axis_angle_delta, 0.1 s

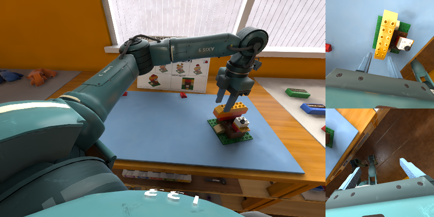R 359 -319 300, 0 0 -100, 0 -100 0, 110. L 511 92 128, 0 0 -100, -64 -76 0, 43. Base. Head 38 41. Camera 96 52 416, 59 46 -66, 61 -79 0

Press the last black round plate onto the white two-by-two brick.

right position: 0.0 0.0 0.0
left position: -0.4 1.6 2.1
base: 0.0 0.0 0.0
head: -0.1 0.0
